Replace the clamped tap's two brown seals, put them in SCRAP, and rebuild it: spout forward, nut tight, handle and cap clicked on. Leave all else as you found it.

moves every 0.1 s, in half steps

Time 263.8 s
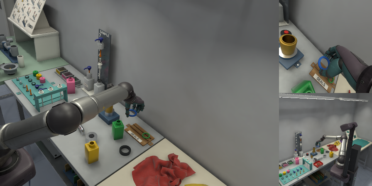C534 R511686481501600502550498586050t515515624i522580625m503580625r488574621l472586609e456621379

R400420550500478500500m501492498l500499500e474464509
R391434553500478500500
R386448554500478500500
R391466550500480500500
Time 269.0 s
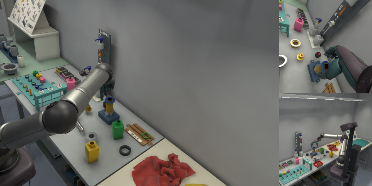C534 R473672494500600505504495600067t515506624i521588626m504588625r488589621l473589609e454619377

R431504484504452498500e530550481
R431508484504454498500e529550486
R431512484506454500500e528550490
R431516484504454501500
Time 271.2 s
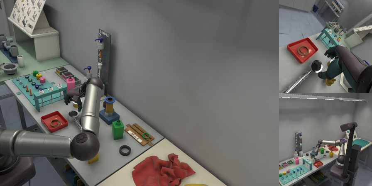C534 R435693486492599512413487548068t515506624i521589626m504588625r488589621l473589609e471653382

Rt500489500i502512500m501509500r500470489l502482502
Rt500485499i502512500m502515500r502453466l506457489
Rt500487499i502511499m502515500r502461450l506453463
Rt500492499i501506499r502482458l504471450
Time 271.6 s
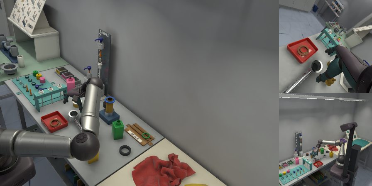C534 R435693486492599512413487548096t515489623i523604625m506604626r490540579l479537587e471653382

Rl499495464
Rl500502485
Rr500500498
Rl501500498
hold
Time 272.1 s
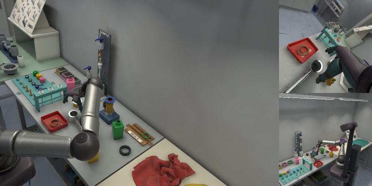C534 R435693486492599512413487548096t515488623i524605624m506606626r490540566l479539561e471653382

hold
Rl500501499
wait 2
Rl500500499
R499500499t500511501i500491501m500493500
R499506499t500516501i500485501m500488500
R499514499t500515501i500486501m500489500
R499522499t500505500i500496500m500489500
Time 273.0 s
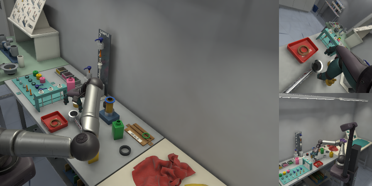C534 R435694486492599512413487548076t515502624i524592626m506596626r490540566l478539560e471654382

R499526499t500503500i500497500m500495500
R499528499m500495500
R499528499t500508500i500498500m500499500r500500499
R499528499t500518499i500493500m500493499r500500497l501501498
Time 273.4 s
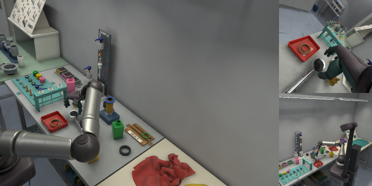C534 R435698486492599512413487548068t515506624i524589626m506589626r490540566l478539560e471655382

R499528499t500499500i500499500m500499500r500501500l501500500
R499528499r500500501
R499528499l500500501
R499526499t500496500
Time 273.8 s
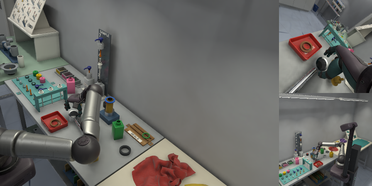C534 R435702486492599512413487548065t515507624i524587626m506588625r490540566l479539559e472657382

R499522499e503518500
R499514499
hold
hold
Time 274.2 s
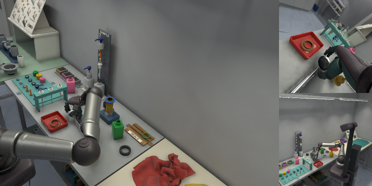C534 R435706486492599512413487548068t515505624i524588626m506588626r490540566l479539560e472660382

Rt500505500i500496500m500495500
hold
Rt500505500i500496500m500495500
Rt500504500i500496500m500495500
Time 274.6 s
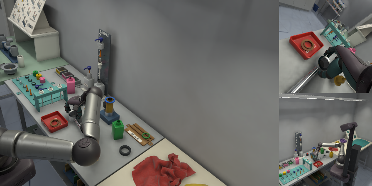C534 R435706486492599512413487548059t515510624i524584626m506583626r490540566l479539560e472660382

Rt500504500i500496500m500495500
Rt500504500i500495500m500495500
Rt500504500i500495500m500494500
Rt500499500i500495500m500499500
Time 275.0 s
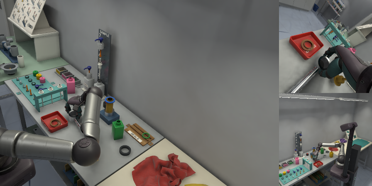C534 R435706486492599512413487548051t515512625i524579626m506578626r490540566l479539560e472660382

Rt501512499i500494499m500494498r500500499
Rt502534492i499485497m500485495r500500497l500500498
Rt505553480i498476494m499476491l501500497
Rt506554477i497474493m499475490r500500497
Rt506555476i497471492m499472489r500500497l501501497
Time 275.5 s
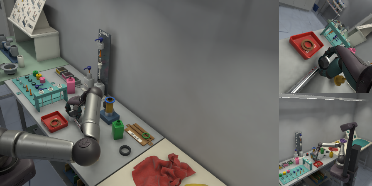C534 R435706486492599512413487548047t515515624i524578625m506577625r490540563l479539557e472660382

Rr500500497
Ri497470491m500471489r500500497l500500498
Rr500501497l500500498
hold
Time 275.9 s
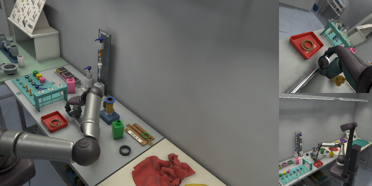C534 R435706486492599512413487548047t515515624i524578625m507577625r490540560l479540554e472660382

Rr500501498l500501498
hold
Rr500501498l500501498
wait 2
R500486500500506500500t507554475r499501499l500501499
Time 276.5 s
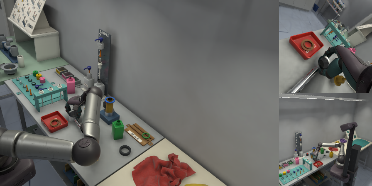C534 R435706486492599512413487548047t515515624i524578625m507577625r490542556l478541551e472660382

R503470500499516501500
R507448501496528502500
R513430501495538503500
R521420503493546502500
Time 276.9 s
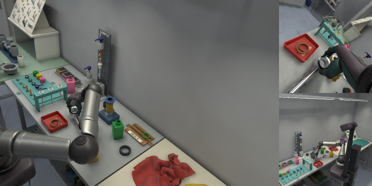C534 R436698486493599511422488561047t516515624i524578625m507577625r490542556l478542551e471654379

R529416504493548502500
R539420508493550502500e473430476
R545424510495550503500e472434480
R552430511495550503500
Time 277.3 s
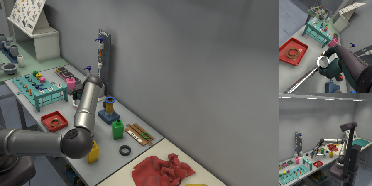C534 R442687487494599509439489579047t516515624i524578625m507576625r490542556l478542551e466642375

R557436511492548503500
R562440512492548503500
R566446513492548503500
R569450513493550502500
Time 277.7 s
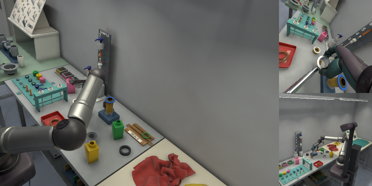C534 R452677489494600507463491593047t516515624i524578625m507576625r490542556l478542551e461631374

R572454513493550502500
R573458514493550502500
R577462515493550502500e474454520
R579468516493548502500e476458527
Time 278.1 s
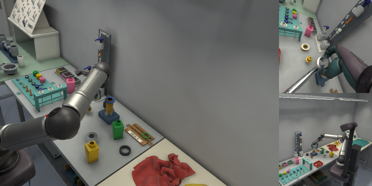C534 R466670492494600504495495600047t516515624i524578625m507576625r490542556l478542551e456622375

R580474515493548502500e478462531
R580484515493548502500
R576494514493546502500
R560506511496540502500
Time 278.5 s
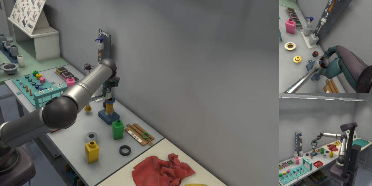C534 R479668495493600502521499598047t516515624i524578625m507577625r490542556l478542551e453616381

R540516506496530502500
R520514502497518500500
hold
hold
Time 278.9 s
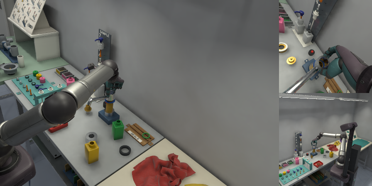C534 R483671495493600502531501595047t516515624i524578625m507577625r490542556l478542551e451614384

hold
hold
R497500500500498500500
R497506500500496500500
R497510500
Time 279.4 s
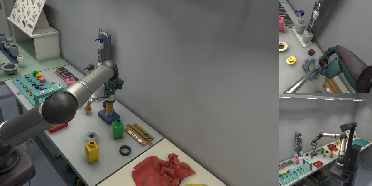C534 R483671496494600502530500595047t516515624i524578625m507577625r490542556l478542551e451614384

R499514499
R499518499
R499520499
R499522499
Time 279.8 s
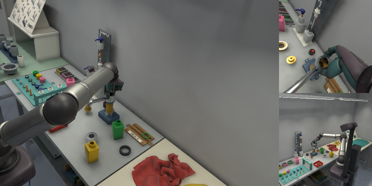C534 R483674496494600502530500596047t516515624i524578625m507576625r490542556l478542551e452615384

R499522499499500501500
R499520499
Rt507554475i497471492m498472490r500501500
hold
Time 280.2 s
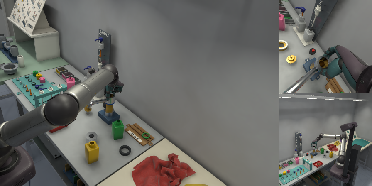C534 R483676496493600502530501595047t516515624i524578625m507576625r490543556l478542551e453616384

hold
hold
hold
R499512499
R499524499
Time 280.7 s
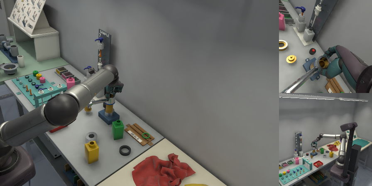C534 R483676496493600502530500596046t517515624i523578625m507576625r490543556l478542551e453616384

R499540499e511514499
R497550497e514518499
R496556499
R496556499
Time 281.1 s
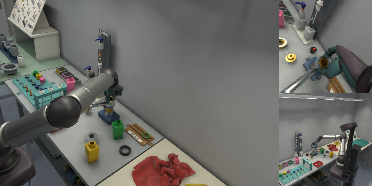C534 R483682496493600502530500595046t517515624i523578625m506576625r490543556l478542551e455618384

R496554499t504554475m499473490
R496546499
R496538499
R496528499
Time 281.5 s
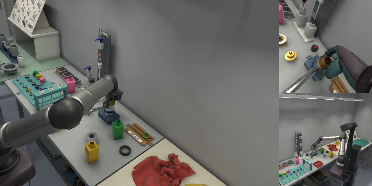C534 R483689496493600502530500595047t516515624i523578625m506576625r490543556l478542551e456620385

R496520499
hold
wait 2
R496506499t502530493i499485498m499486497
R496502499t501500500i500499500m500499500
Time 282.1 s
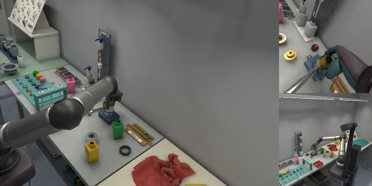C534 R483691496493600502530500595047t515515624i523578625m506576625r490543556l478542551e456620385

R496500499t500498500i500502500m500502500
Rt500497500i500504500m501504500
Rt500490499i500510500m500510500r500499502l500499501
Rt500489499i500512500m500513500r501497503l501497503
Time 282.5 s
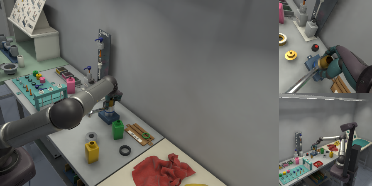C534 R483691496493600501530501596054t515511624i523581625m506579625r490543556l478542551e456620385

Rt500494500i500506500m500507500r500498506l501497504
R500496497r500499504l501499506
R499486499t500502501l500500505
R499472499t500502500r500500502
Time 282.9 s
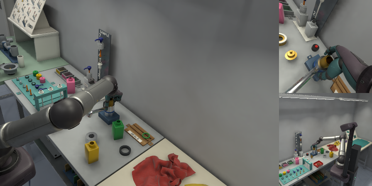C534 R483690496493600501530501596070t515503624i523589625m506588625r490541562l478539557e456620385

R499448499r500500502
R499432499t500501500r500500502l501500501e490486494
R494422500501498499500r500500502l501500501e488484495
R486426504501496499500r500500502e487484499
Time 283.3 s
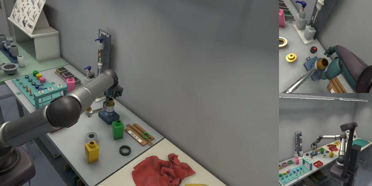C534 R483681496493600501530501596069t515505624i523589625m506588625r490540564l479539559e454617384

R461442516501492499500r500500502l500500501e483480507
R432462528500488497500e483478517
R402484541500484497500e483476525
R382504548501482496500e484476534
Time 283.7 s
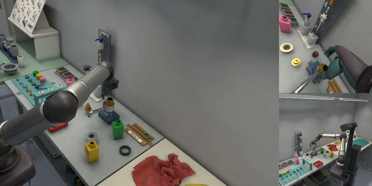C534 R474674500494600501524500597069t515505624i523589625m506588625r490540566l478539560e451614386

R373520553501480496500e485480541
R372532554501480496500e486482549
R373544553501480496500e488486556
R377554551501480496500e488490562
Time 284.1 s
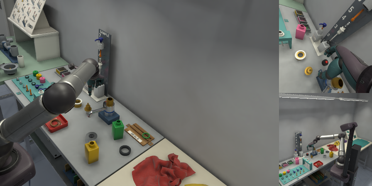C534 R456677507496600501514499599069t515505624i523589625m506588625r490540566l478539560e449611393

R382568548501480496500e491496567
R392578543501480496500
R414584534501482496500
R439584524503484497500
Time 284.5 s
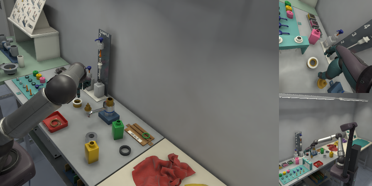C534 R436690516499600501502499600068t515505624i523589625m506588625r490540566l478539560e447610404

R467570511501488499500
R483554504
R496530499
R499514499
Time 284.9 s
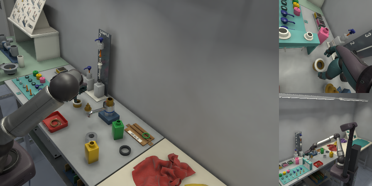C534 R432700518500600501497499600068t515505624i523589625m506588625r490540566l478539560e448612410

hold
hold
hold
R499504499
R500512497
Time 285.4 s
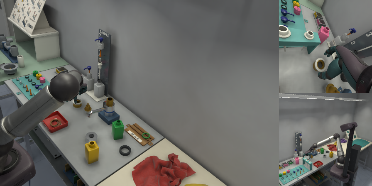C534 R432701518500600502497498600068t515505624i523589625m506588625r490540566l478539560e448612410

R500522497
R500530497t500505500i501495500m500495500
R499530499
R499524499t500505500i500495500m500495500
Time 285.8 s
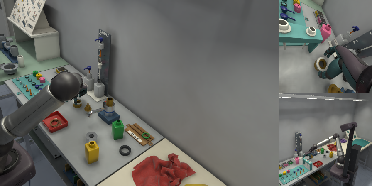C534 R432705518500600502497498600062t515508624i524585625m506585625r490540566l478539560e448613412

R501516499t500505500i500495500m500495500
Rt500505500i500495500m500495500
Ri500495500m500495500
Rt500499500i500495500m500498500
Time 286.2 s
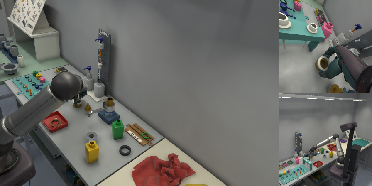C534 R432707518500600502497498600053t515512624i524581625m506580625r490540566l478539560e448613413

Rt500503500i500499500
Rt501508499i500498499m500498499r500500499l501500498
Rt501514499i499497500m500495499r500500497
Ri499496500l501500497
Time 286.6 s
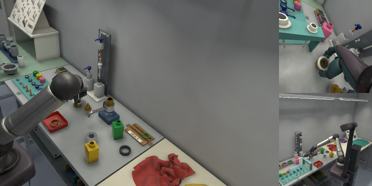C534 R432707518500600502497498600052t515513624i524580625m506579625r490540565l479539559e448613413

Ri499493500m500493499r500500497
Rr500500497l501500497
R499492499t500511499
R499480499r500500497l500500498e502500491
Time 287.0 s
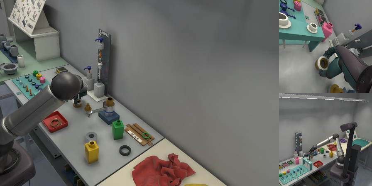C534 R432707518500600502497498600051t515513624i524579626m506579625r490540561l479539555e448613413

R507456495500504500500t500512499l500500498e499492477
R521428489500510500500r500501497l500500498e493482462
R543408479500516500500e490476445
R565398469500518500500r500501498l500501498e492478434
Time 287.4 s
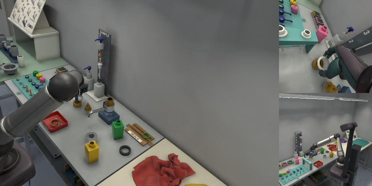C534 R435698517500600502501498600051t515513624i524579626m506579625r490541558l479540553e447611408

R587402459500520500500e496484427
R601412453500520500500e500492428
R610424448500520500500r499501499l500501499e503498430
R617434446500522500500e505504437
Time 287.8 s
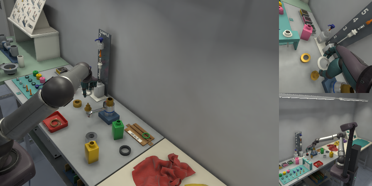C534 R450683510500600502512498599051t515513624i524579626m506579625r490541557l478541551e447609396

R623444443500522500500
R625456443500522500500
R619470445500520500500
R606486450500518500500
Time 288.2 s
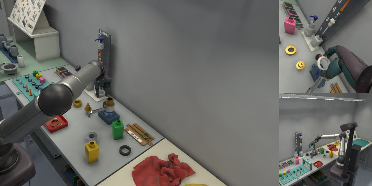C534 R468676502500600502523498597051t515513624i524579626m506579625r490542556l478541551e448610387

R583502461499514499500e514518478
R556514473499510499500e513516488
R530518484
hold
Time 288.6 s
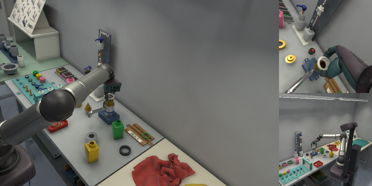C534 R482677496500600501531499595051t515513624i524579626m506579625r490542556l478541551e450613384

hold
hold
hold
hold
R500504500
